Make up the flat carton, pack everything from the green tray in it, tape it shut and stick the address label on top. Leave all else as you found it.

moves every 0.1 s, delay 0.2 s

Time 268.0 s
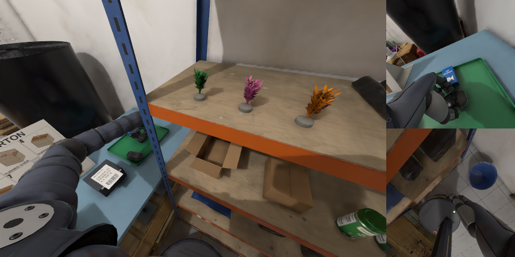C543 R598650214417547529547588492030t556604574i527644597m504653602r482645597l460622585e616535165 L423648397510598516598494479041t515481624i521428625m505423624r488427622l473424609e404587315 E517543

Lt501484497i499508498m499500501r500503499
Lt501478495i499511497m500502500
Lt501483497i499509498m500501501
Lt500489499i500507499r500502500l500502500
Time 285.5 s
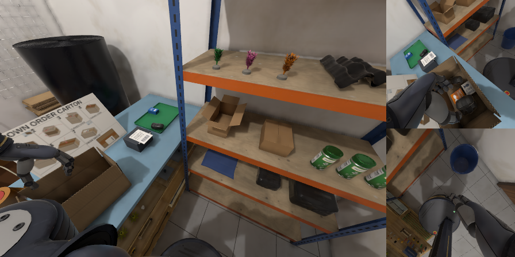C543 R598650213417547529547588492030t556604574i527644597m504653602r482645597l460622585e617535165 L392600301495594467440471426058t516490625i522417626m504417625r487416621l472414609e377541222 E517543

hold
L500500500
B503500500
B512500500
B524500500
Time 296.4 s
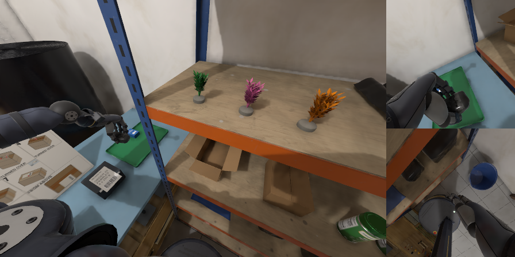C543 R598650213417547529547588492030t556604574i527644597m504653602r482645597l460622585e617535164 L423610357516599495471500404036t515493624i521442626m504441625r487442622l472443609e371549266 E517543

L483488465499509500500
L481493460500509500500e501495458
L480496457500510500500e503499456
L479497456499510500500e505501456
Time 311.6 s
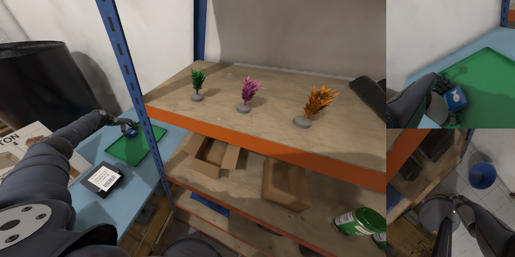C543 R598650213417547529547588492030t556604574i527644597m504653602r482645597l460622585e616535164 L403651403516598494463500407067t515494624i521412625m504412625r487412622l473410609e398581311 E517543

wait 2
Lt500495500i500506500m500504500r500504500l500504500
Lt500494500m500505500r500505500
Lt500494500i500506500m500505500r500505500l500504500
Lt500495500i500506500m500505500r500505500l500505500
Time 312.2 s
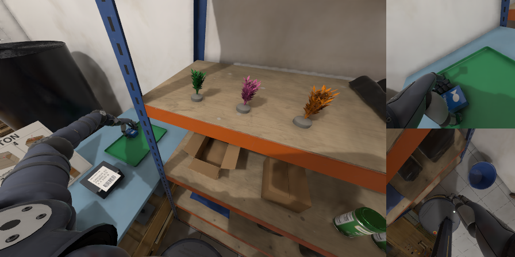C543 R598650213417547529547588492030t556604574i527644597m504653602r482645597l460622585e616535164 L403651403516599494463500407065t515493624i521414625m504413625r487412622l473411609e398581311 E517543

Lt500496500m500505500r500505500l500505500
Lt500496500i500505500m500505500r500505500l500505500
Lt500496500i500505500m500505500r500505500l500505500
Lt500496500m500505500r500505500l500505500
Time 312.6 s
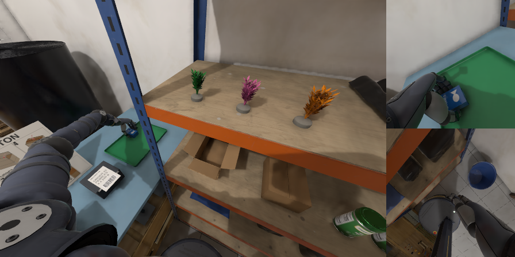C543 R598650213417547529547588492030t556604574i527644597m504653602r482645597l460622585e616535164 L403651403516599494463500407052t515487624i521421625m504419625r487419622l473417609e398581311 E517543

Lt500496500i500504500m500505500r500505500l500505500
Lt500501500i500499500m500505500r500505500l500505500
Lt500495500i500502500m500501500r500505500l500504500
Lt501486498i500506499m501501499r500502500
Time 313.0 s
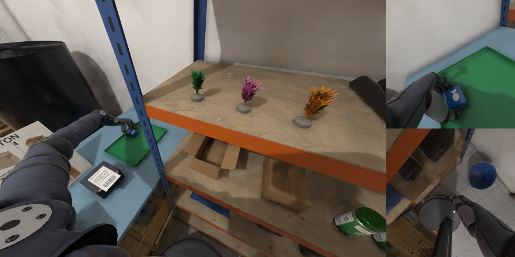C543 R598650213417547529547588492030t556604574i527644597m504653602r482645597l460622585e616535164 L403651403516599494463500407043t515484624i521426625m504426625r487426622l473425609e398581311 E517543

Lt501477495i499510498m501503498r500502499
Lt501478495m500505498r500503499
Lt500478495i500512498m500507499l500501500
hold
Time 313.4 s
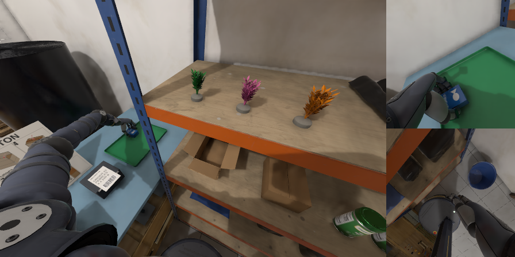C543 R598650213417547529547588492030t556604574i527644597m504653602r482645597l460622585e616535164 L403651403516599494463500407040t516482624i521427625m504426625r487427622l473428609e398581311 E517543

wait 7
Lt498478495r501503499l501502500
hold
hold
hold
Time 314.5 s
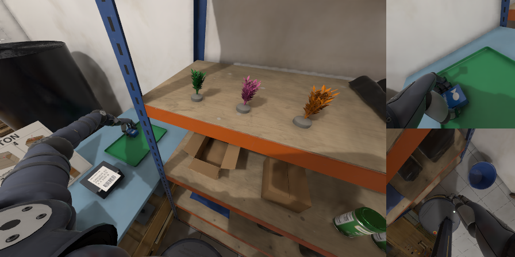C543 R598650213417547529547588492030t556604574i527644597m504653602r482645597l460622585e616535164 L403651403516599494463500407040t516481624i521427625m504427625r487427622l472428609e398581311 E517543

hold
L500492500
L500482500
L500470498500501500500e486482493
L500461494e481477489
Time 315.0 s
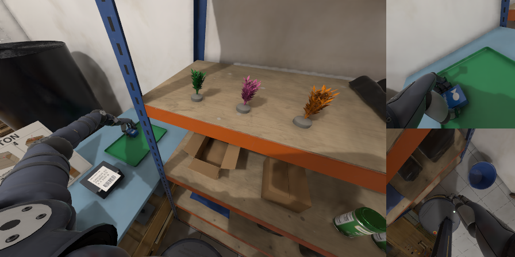C543 R598650213417547529547588492030t556604574i527644597m504653602r482645597l460622585e616535164 L403651403516599494463500407040t516482624i521427625m504427625r488427622l473429609e398581311 E517543

L499455488500502500500
L499453483500503500500
L499452482500503500500
L499452481500504499500
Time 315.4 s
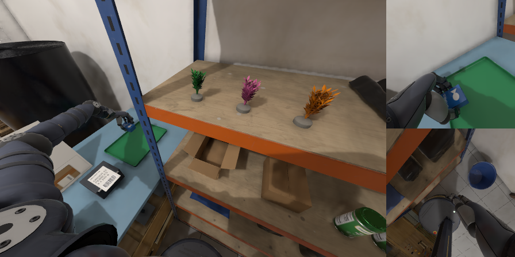C543 R598650213417547529547588492030t556604574i527644597m504653602r482645597l460622585e616535164 L403634401515599494461500408040t516482624i521427625m504427625r488427622l473429609e390572305 E517543

L498455479499504499500
L498458477499504500500
L498464472500503500500
L498473466500503500500
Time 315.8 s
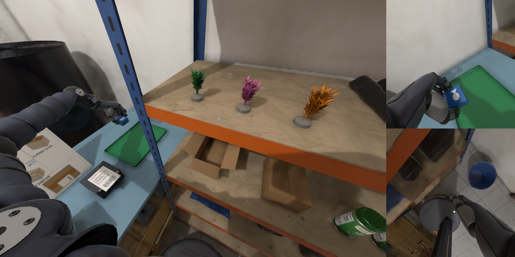C543 R598650213417547529547588492030t556604574i527644597m504653602r482645597l460622585e616535164 L402614392515599493457500410040t516482624i521427625m504427625r488427622l473429609e382563296 E517543

L497482459499503499500
L496490455499503499500
L496495451500503499500e486485455
L496497449500503500500e490485452
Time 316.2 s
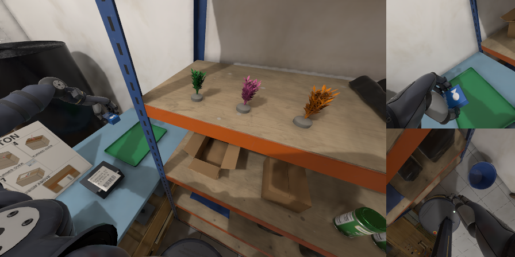C543 R598650213417547529547588492030t556604574i527644597m504653602r482645597l460622585e616535164 L401601377514599492453500412040t516482624i521427625m504427625r488427622l473429609e375557282 E517543

L496498449499502500500
L496499449499503499500
L496499449500503499500
L496498449500503500500
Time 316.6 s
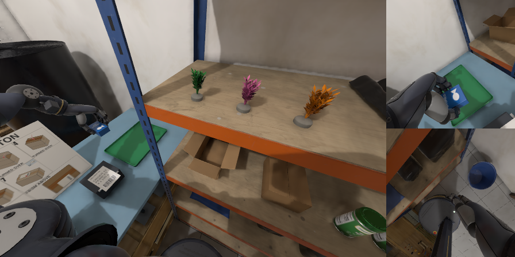C543 R598649213417547529547588492030t556604574i527644597m504653602r482645597l460622585e616535164 L399599355514599492449500414040t516482624i521427625m504427625r488427622l473429609e370549261 E517543

L496498449
L496498449499502499500
L496498449499503499500
L496499451499503500500
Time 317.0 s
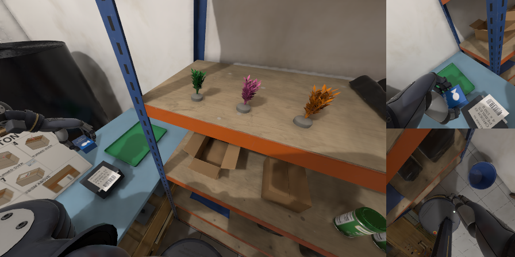C543 R598649213417547529547588492030t556604574i527644597m504653602r482645597l460622585e616535164 L398599335514599492446500416040t516482624i521427625m504427625r488427622l473429609e372544239 E517543

L496499461
L497499472500502500500
L499500486
hold
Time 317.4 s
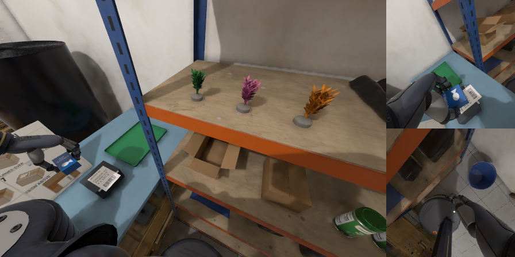C543 R598650214417547529547588492030t556604574i527644597m504653602r482645597l460622585e616535164 L396598311513599491443500418040t516482624i521427625m504427625r488427622l473429609e378543220 E517543

L499500501499500499500t497478495r500502500l501501500
hold
hold
hold
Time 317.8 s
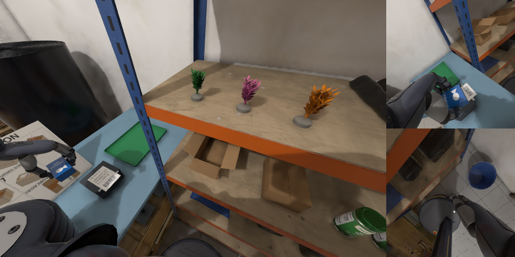C543 R598650213417547529547588492030t556604574i527644597m504653602r482645597l460622585e616535164 L396598307514599490442500418040t515482624i521427625m504427626r488427622l473428609e379543216 E517543

Lt499478495r500504499l501501500 B493500500
B482500500
B469500500
B458500500
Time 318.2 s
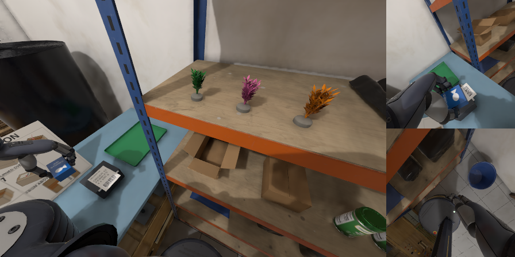C543 R598650213417547529547588492030t556604574i527644597m504653602r482645597l460622585e616534163 L396598307514598490442500418040t514482624i521427625m504427626r488427622l473428609e379543215 E517543

B449500500
L500499498 B443500500
B439500500
Lt500478495r501503499l500500499 B438500500
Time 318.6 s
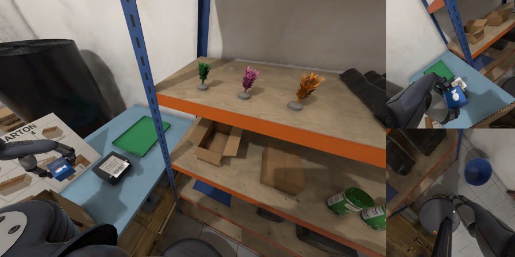C543 R598650213417547529547588492030t556604574i527644597m504653602r482645597l460622585e616535164 L396598308514599490442500418040t514482624i521427625m504427626r487427622l473427609e379543216 E517543

B439500500
B443500499
Lr500502500l500502500 B451500499
B460500500
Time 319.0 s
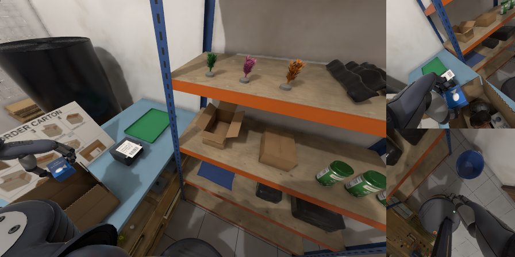C543 R598650213417547529547588492030t556604574i527644597m504653602r482645597l460622585e615535161 L396598308514599490442500418040t514482624i521427625m504427626r488427622l473427609e378543213 E517543

B471500500
B483500500
hold
hold
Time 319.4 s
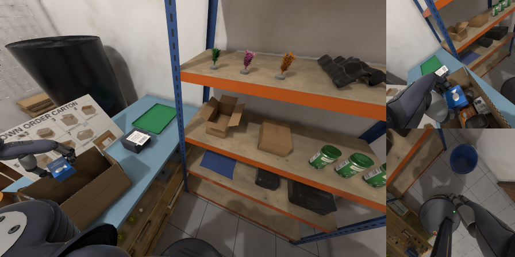C543 R599650214417547529547588492030t556604574i527644597m504653602r482645597l460622585e617535165 L396598308514599491442501418040t514482624i521427625m504427626r488426622l472427609e380543217 E517543

Lt501478495r500503499
hold
hold
hold
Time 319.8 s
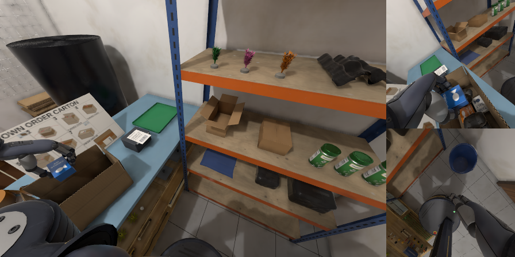C543 R598650213417547529547588492030t556604574i527644597m504653602r482645597l460622585e616535164 L396598308514599490442500418040t514482624i521427625m504427626r488426622l472427609e379543216 E517543

hold
hold
L505512504
L509526506
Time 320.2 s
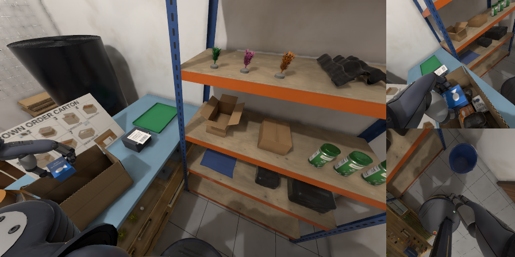C543 R598650214417547529547588492030t556604574i527644597m504653602r482645597l460622585e616535164 L396598308514599490442500418040t515482624i521427625m504427626r488427622l473428609e379543217 E517543

L507538503
L504545500
L502547499
L501546498
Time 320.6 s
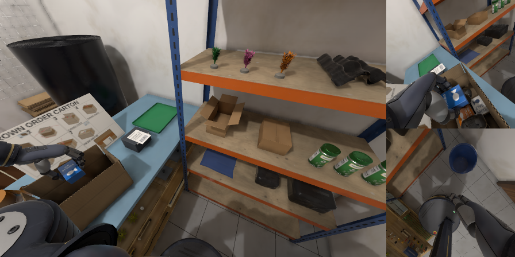C543 R598650213417547529547588492030t556604574i527644597m504653602r482645597l460622585e616535164 L399608309514598490442500418040t515482624i521427625m504427626r488427621l473428609e378545219 E517543

L501541498
L501535499
L500530500
L500527500
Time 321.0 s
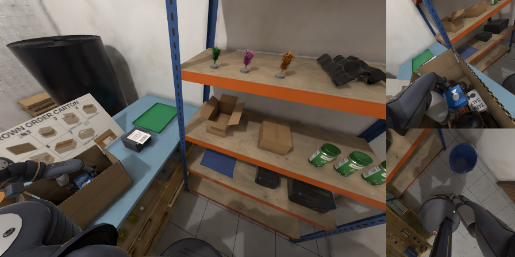C543 R598649213417547529547588492030t556604574i527644597m504653602r482645597l460622585e616535164 L399629309514598490442500418040t515482624i521427625m504427626r488427621l473428609e375550223 E517543

L500521500
L500514500
L500507499
L500502500500500501500
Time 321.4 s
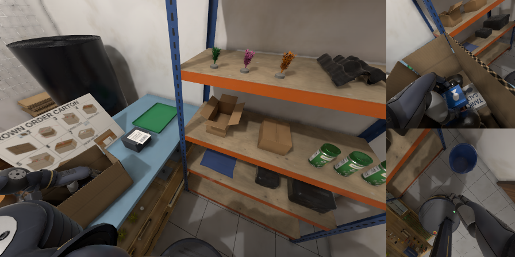C543 R598650213417547529547588492030t556604574i527644597m504653602r482645597l460622585e616535164 L400641309514598490442500418040t515482624i521427625m504427626r488427621l473428609e374554227 E517543

hold
hold
hold
hold
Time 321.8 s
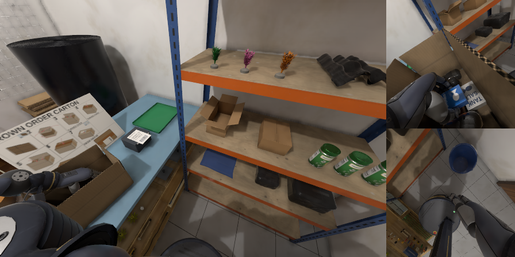C543 R598650213417547529547588492030t556604574i527644597m504653602r482645597l460622585e616535164 L399642309514599491442500418040t515482624i521427625m504427626r488427621l473428609e373555228 E517543

hold
Lt501481496i499510498m500506498r500502500l501501500
Lt500492499i500504499m500502499r500501500l500501500
Lt500501500i500499500m500499500r500499500l500499500
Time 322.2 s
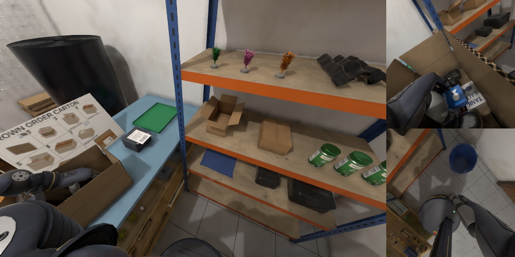C543 R598650213417547529547588492030t556604574i527644597m504653602r482645597l460622585e616535164 L399642309513599490442500418040t515482624i521427625m504427626r488427621l473428609e373555228 E517543

Lt500502500i500498500m500498500r500498500l500498500
Lt500502500i500497500m500496500r500496500l500496500
Lt500503500i500496500m500495500r500495500l500495500
Lt500509500i500490500m500487500r500490500l500487500
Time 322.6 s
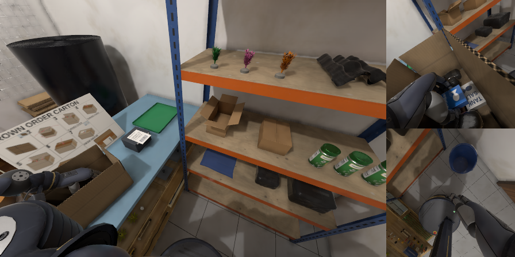C543 R598650213417547529547588492030t556604574i527644597m504653602r482645597l460622585e616535164 L399642309513599490442500418043t515484624i521426625m504426625r487426622l473427609e373554228 E517543

Lt500506500m500487500
Li500493500m500488500l500493500
Li500498500m500498500l500498500
Lt499502500m500502500
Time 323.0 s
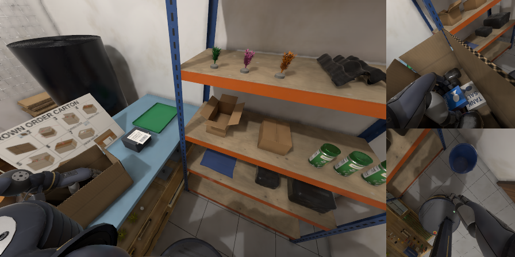C543 R598650213417547529547588492030t556604574i527644597m504653602r482645597l460622585e616535164 L399642309513599490442500418059t515490624i521417626m504415625r487416622l472415609e373554228 E517543

Lm500503500
L500499500
L500488500
L500475500
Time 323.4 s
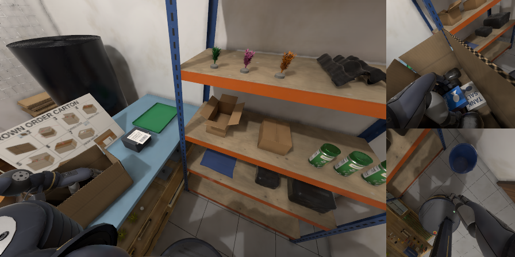C543 R598650213417547529547588492030t556604574i527644597m504653602r482645597l460622585e616535164 L399642309513599490442500418061t515491624i521415626m504414625r487415622l472413609e373554228 E517543

L500465500
L500459500t500499500
L499455501
L498452502
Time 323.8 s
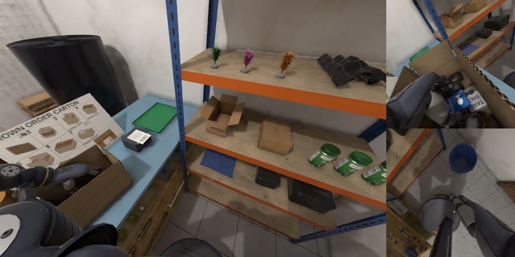C543 R598649213417547529547588492030t556604574i527644597m504653602r482645597l460622585e616535164 L399633309513599490442500418062t515492624i521415626m504415625r487415622l472413609e375551225 E517543

L498451501
L499452501
L499460501
L499471502
